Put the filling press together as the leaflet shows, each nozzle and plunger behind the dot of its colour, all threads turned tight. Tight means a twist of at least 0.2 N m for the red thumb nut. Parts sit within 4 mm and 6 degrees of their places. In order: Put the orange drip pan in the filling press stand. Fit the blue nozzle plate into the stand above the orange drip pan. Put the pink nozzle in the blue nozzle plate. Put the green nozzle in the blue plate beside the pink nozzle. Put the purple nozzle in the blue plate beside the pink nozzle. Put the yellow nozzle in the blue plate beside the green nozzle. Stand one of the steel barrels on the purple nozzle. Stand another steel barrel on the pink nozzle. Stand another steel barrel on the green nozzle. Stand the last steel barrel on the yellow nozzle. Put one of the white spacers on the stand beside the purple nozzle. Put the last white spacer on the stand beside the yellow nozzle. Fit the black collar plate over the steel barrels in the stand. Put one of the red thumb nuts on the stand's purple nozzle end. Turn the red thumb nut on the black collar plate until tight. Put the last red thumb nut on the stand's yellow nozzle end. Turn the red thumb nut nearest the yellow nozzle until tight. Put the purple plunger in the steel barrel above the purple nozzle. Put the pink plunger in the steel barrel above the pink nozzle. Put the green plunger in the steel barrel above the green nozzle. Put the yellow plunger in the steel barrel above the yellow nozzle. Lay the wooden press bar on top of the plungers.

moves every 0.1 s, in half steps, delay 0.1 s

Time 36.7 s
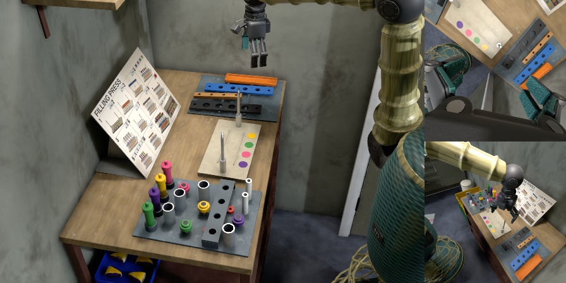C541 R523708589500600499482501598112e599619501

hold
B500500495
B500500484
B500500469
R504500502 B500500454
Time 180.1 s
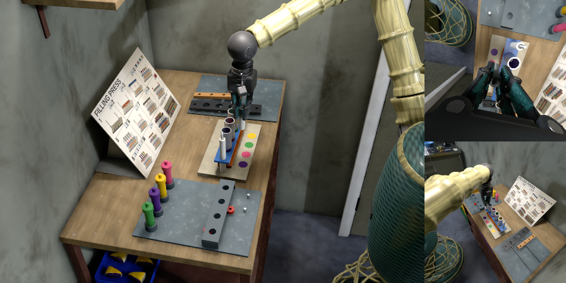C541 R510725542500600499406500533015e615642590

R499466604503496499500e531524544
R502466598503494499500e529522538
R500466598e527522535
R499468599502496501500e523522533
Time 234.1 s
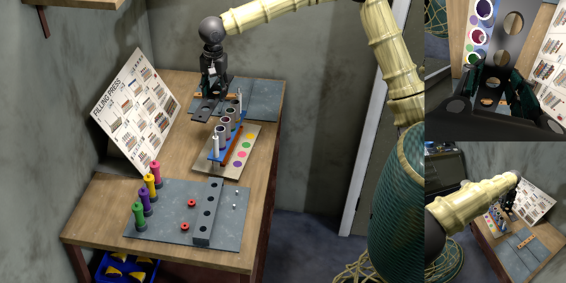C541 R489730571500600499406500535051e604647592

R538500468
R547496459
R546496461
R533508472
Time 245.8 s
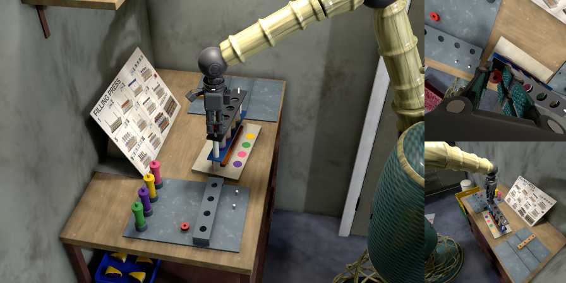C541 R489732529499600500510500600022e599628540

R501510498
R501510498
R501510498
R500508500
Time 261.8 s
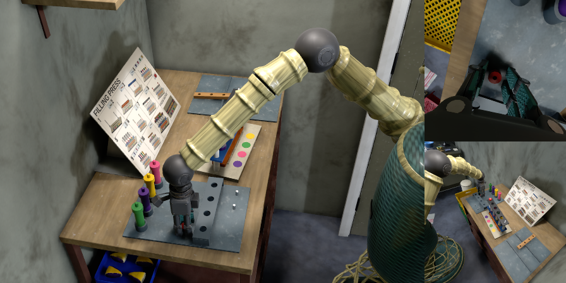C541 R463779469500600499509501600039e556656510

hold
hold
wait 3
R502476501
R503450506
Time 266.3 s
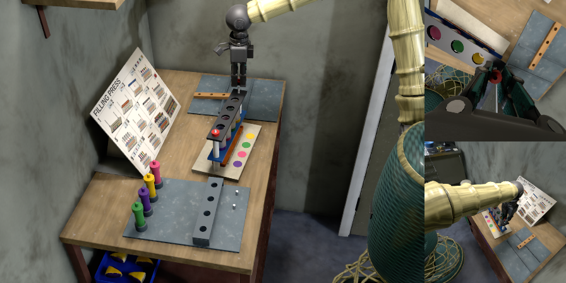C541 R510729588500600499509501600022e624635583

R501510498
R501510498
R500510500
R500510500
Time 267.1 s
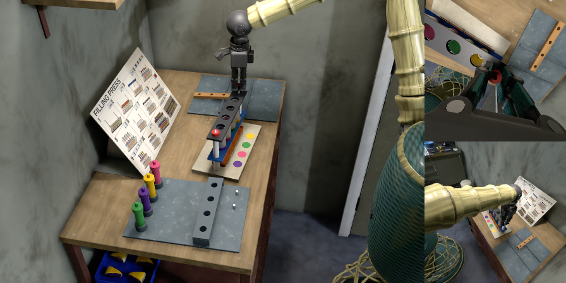C541 R510733588499600500509500600022e623635583

R501508498
R501508498
R500506500
hold
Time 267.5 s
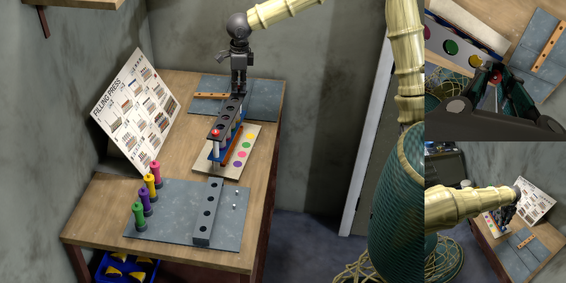C541 R510736588499600500509500600022e623635584

hold
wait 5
R500498500500500500510
R502500501500500500508
hold
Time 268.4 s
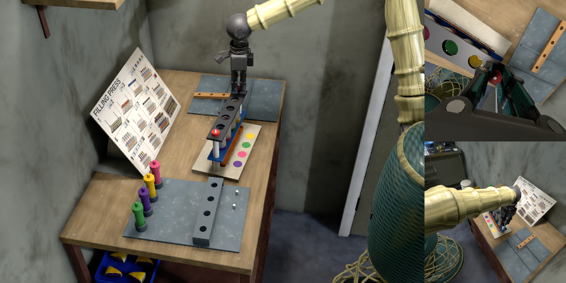C541 R510736588499600499509501600022e622636584

hold
hold
R499498502500498500500
R501498507500494500500
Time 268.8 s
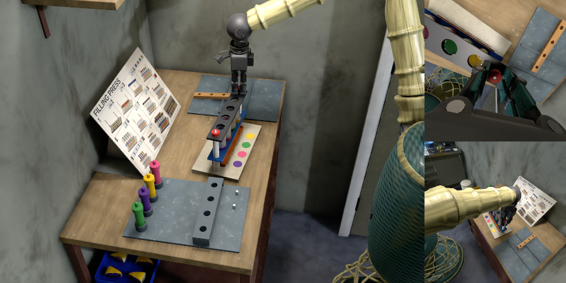C541 R510736588499600500509501600030e623636584

R486500509500490500500
R466500504500490500500
R461500497502490501500
R480500487502490501500
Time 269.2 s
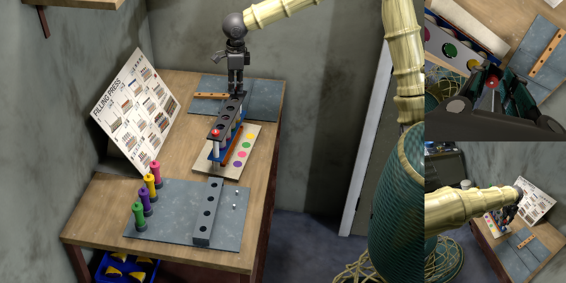C541 R506736588499600499502501600031e620637585

R511500483500490500500
R537498490500490500500
R550500500500490500500
R554498501500490500500
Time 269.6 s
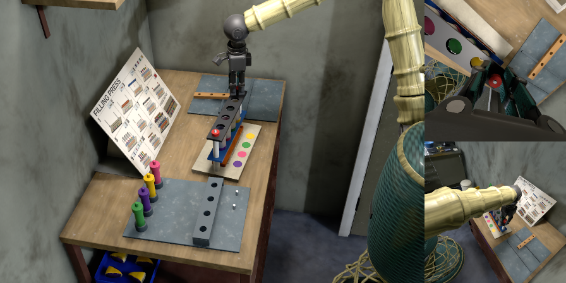C541 R509736587499600500494500600030e621637586

R538498509500488500500e539504521
R517498516500490500500e519512524
R487500516501490498500
R462502503501490498500
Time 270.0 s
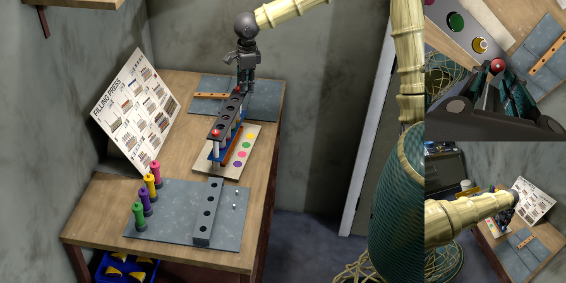C541 R516736589499600500487500599030e629638590

R446502494500490500500
R443502492500490500500
R462500486502490501500
R484500483502490501500
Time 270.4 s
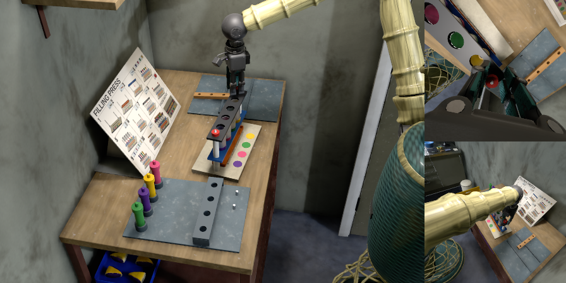C541 R507736588500600499478501598031e620640590

R514500487502490501500
R536500501501490503500
R548498512499490502500e549504526
R554498513500490500500e551506527
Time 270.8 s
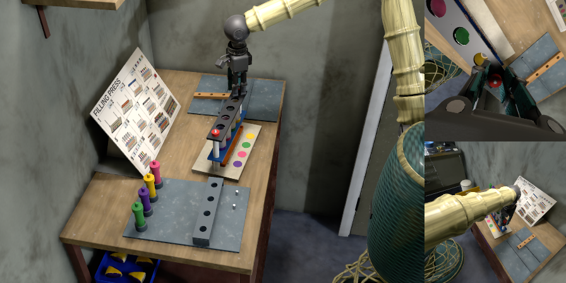C541 R510737587499600500470500595030e622640590

R536498517500490500500
R510498519500490500500
R484500509499490497500
R463502494499490497500
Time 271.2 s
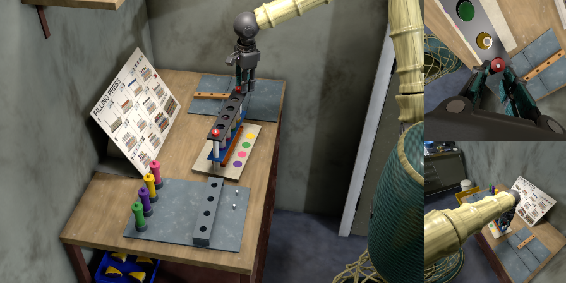C541 R515736590499600500462500593030e630642596

R449502484500490500500
R447500481502492501500
R465500477502492501500
R486500479502490501500
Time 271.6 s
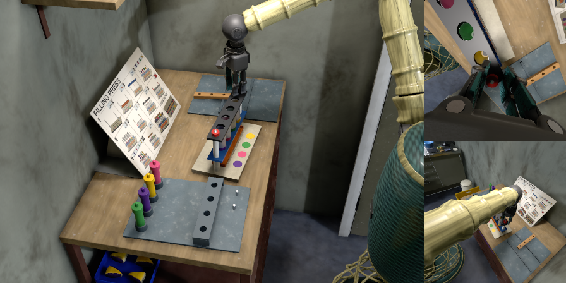C541 R506736586500600499455501590030e621643595

R515500490501490503500
R536498508499490502500
R545498522500490500500e548512530
R548498525500490500500e549514531
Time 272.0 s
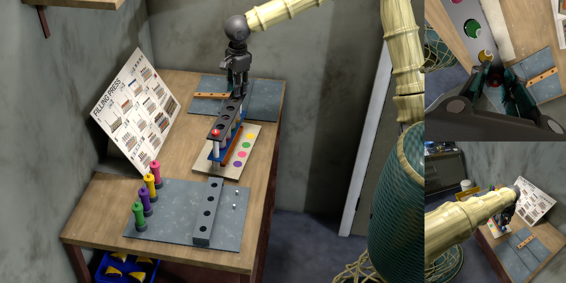C541 R510737587499600500448500586030e623643595

R532498524500490500500
R507498522501490498500
R480500508499490497500
R465502486498490499500
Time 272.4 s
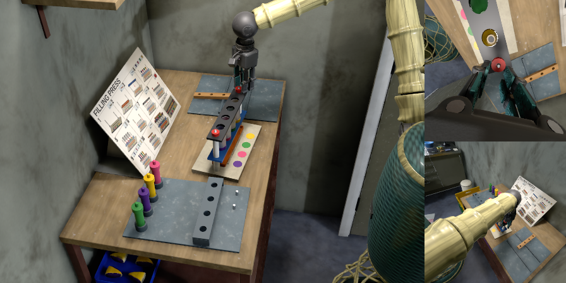C541 R515736591499600500443499582030e630646601

R456500472500490500500
R452500467502490501500
R471502469502490501500
R494500477501490503500
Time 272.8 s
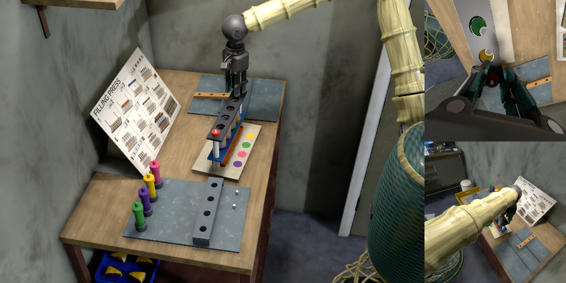C541 R507736586500600499436501577031e622646598

R518500496499490502500
R532498517499490502500
R538500531500490500500e542514532
R542500536501490498500e542516532
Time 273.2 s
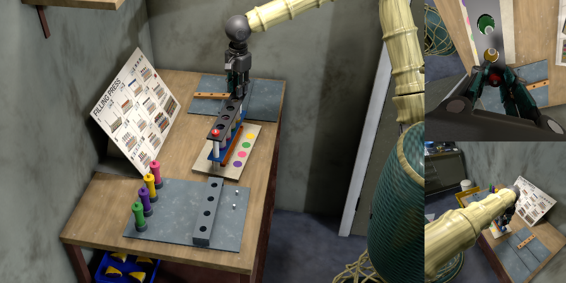C541 R510737586499600500429500571030e624646600

R524500531501490498500
R502500522501490498500
R479498500500490500500
R468500476500490500500
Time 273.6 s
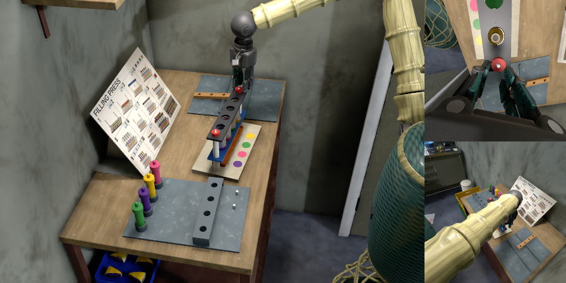C541 R513737592499600500424500565030e630650605

R463498462500490500500
R462500457500490500500
R480500462502490501500
R502500476501490503500
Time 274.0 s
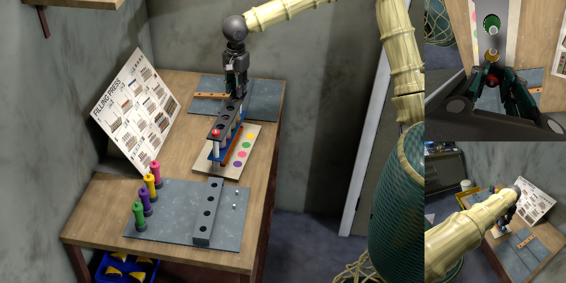C541 R508737586500600499419501559031e622649602

R519500499499490502500
R527498526499490502500e532516529
R530498541500490500500e534520534
R531498544500492500500e534520530
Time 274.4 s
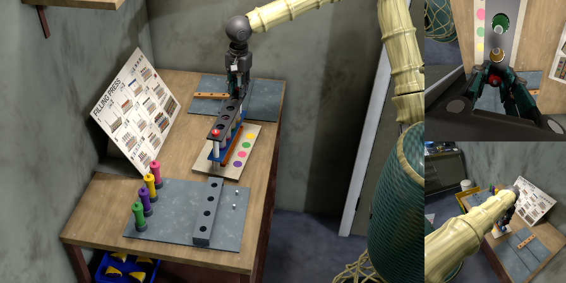C541 R511737587499600500414499552030e625650604

R515500535501492498500
R498500521501490498500
R503498499500500500500
hold
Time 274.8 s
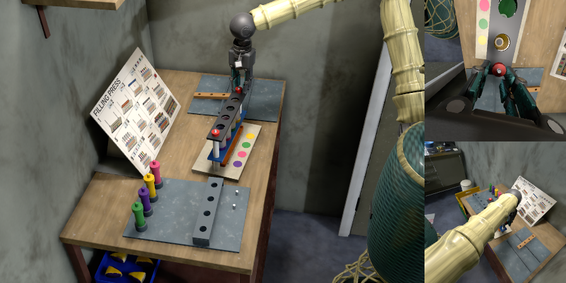C541 R513737591498600500413499549030e629652608

hold
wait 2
R498500492501500498505
R492500485
R489500483
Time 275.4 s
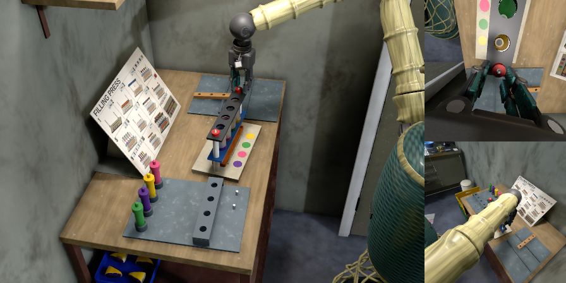C541 R513737590499600500413499549035e629652608

R488500484499500497500
hold
hold
hold
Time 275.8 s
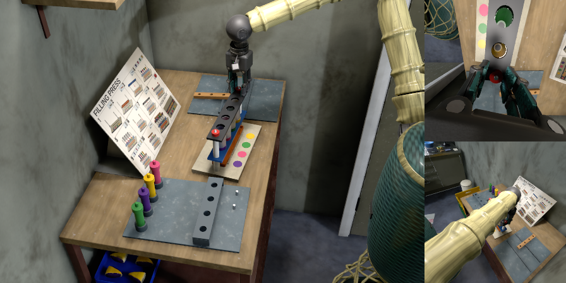C541 R511737588500600500413500549035e626651606

hold
Re498480478
Re497462455
Re496456444
R501496498e494458443
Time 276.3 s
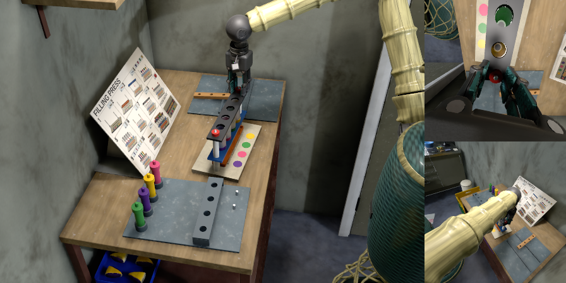C541 R511737588500600499413501549035e625647601

Re493458442
Re491460441
Re490464438
R501498498502500501500e488466437
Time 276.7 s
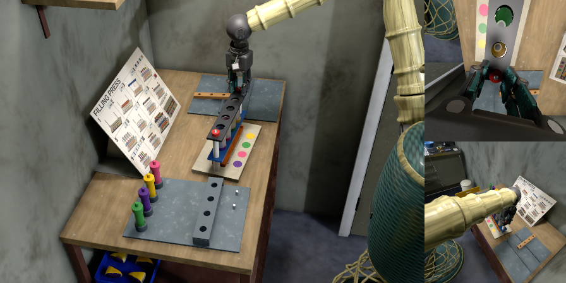C541 R511737588500600499413501549035e623638589

Re486470438
Re483472439
Re481474438
Re484480446
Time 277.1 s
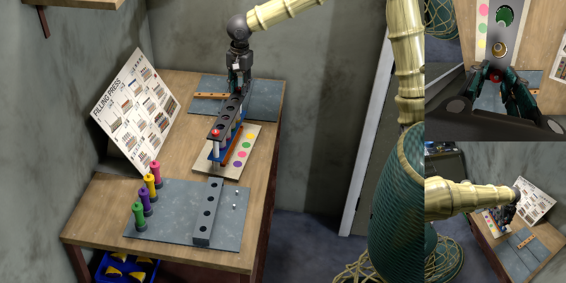C541 R511737588500600500413500549035e620631575

hold
hold
hold
R500500500
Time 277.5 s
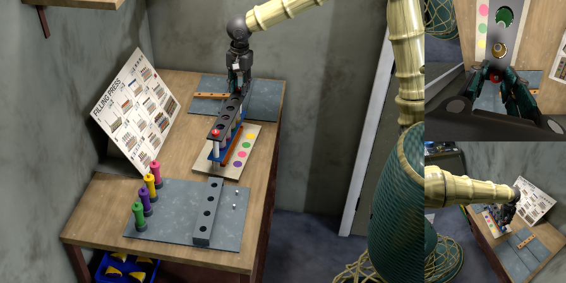C541 R511737587500600500413500549035e618629568

hold
hold
R497500501
R496502500
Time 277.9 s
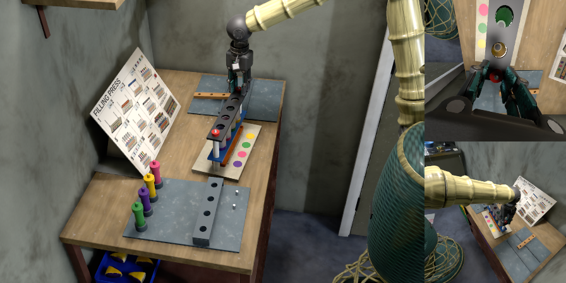C541 R511737588500600500413500549035e618629568

hold
hold
hold
R501498498500500500478
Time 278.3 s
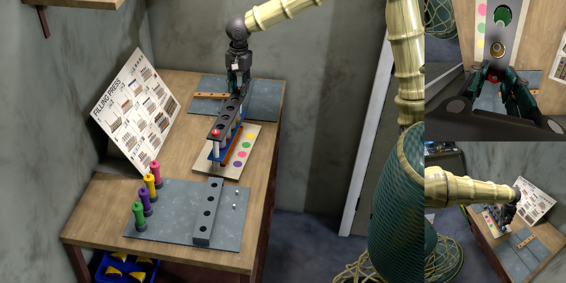C541 R510737588500600500413500549035e617629568

hold
hold
hold
R500500500500516500500
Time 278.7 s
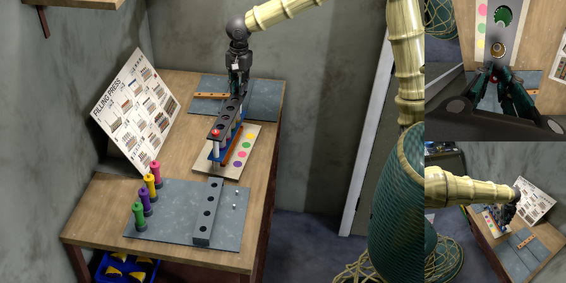C541 R510737588500600500413500549021e617629568

R500500500500544500492
R500500500500562500500
R498500499500566500500
R498500499500568500500
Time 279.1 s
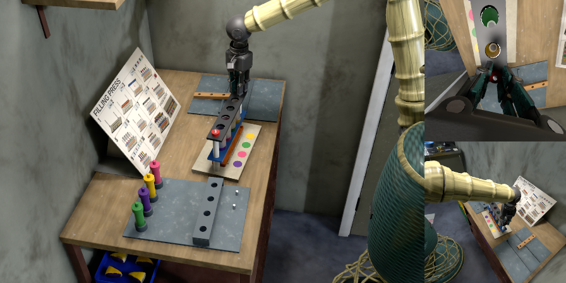C541 R510737588500600499430500572020e615627562

R498500499501568498500
R498500499501568498500
R500500500500568500500e468494428
R500498500502568501500
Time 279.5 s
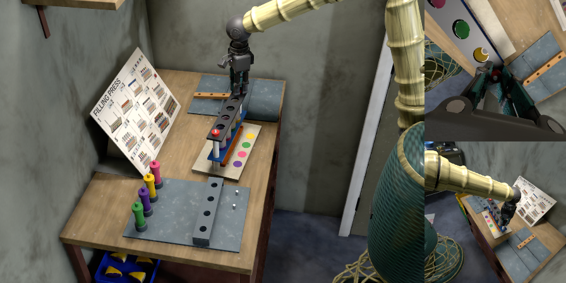C541 R510737588500600499475501597020e609625548

R498498499503568499500
R498498499501568498500
R498498499501568498500
R498498499503568499500
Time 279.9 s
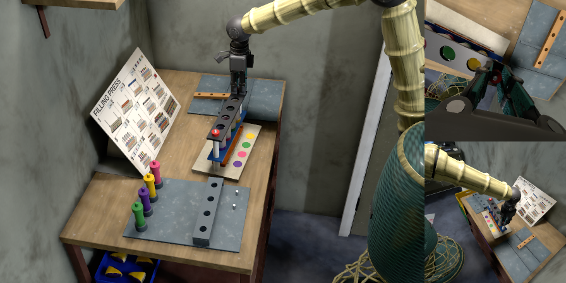C541 R510737588500600499527501596020e602625534

R498498499503568499500
R498498499503552499500
R498498499503524499500
hold
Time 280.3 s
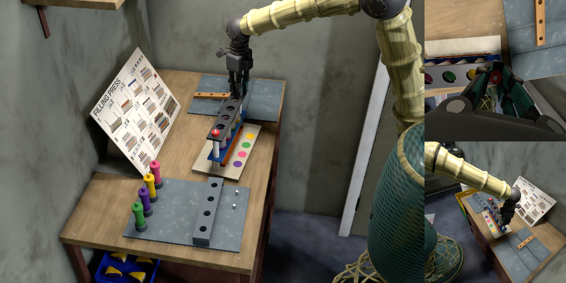C541 R510738588500600499568501573020e596627522

hold
R498498499500498500513
hold
hold
